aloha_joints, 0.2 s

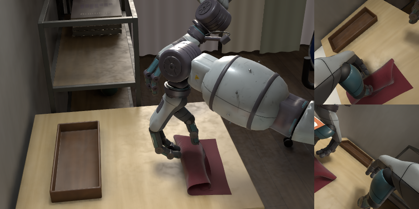R joints 102 25 -116 109 27 -55 92, 663 84 117, 13 6 -99, 92 37 14, 79, tips 22 8 153, 30 108 154, 6 108 155. L joints 43 42 -29 100 46 -99 34, 615 318 71, -51 -5 -86, -85 -10 51, 35, tips 21 -31 153, 30 -86 154, 6 -86 155. Torso joints 534. Camera 615 1312 757, 6 -87 -49, -100 -6 -2
[0.743, 0.741, -0.498, 1.745, 0.809, -1.725, 0.594, 0.29, 0.021, -0.031, 0.153, 0.030, -0.086, 0.154, 0.006, -0.086, 0.155, 1.783, 0.444, -2.024, 1.903, 0.471, -0.958, 1.601, 0.67, 0.022, 0.008, 0.153, 0.030, 0.108, 0.154, 0.006, 0.108, 0.155, 0.534]

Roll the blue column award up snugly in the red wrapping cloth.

[0.751, 0.737, -0.501, 1.733, 0.813, -1.735, 0.590, 0.29, 0.021, -0.031, 0.153, 0.030, -0.086, 0.154, 0.006, -0.086, 0.155, 1.783, 0.444, -2.024, 1.904, 0.471, -0.958, 1.601, 0.67, 0.022, 0.008, 0.153, 0.030, 0.108, 0.154, 0.006, 0.108, 0.155, 0.534]
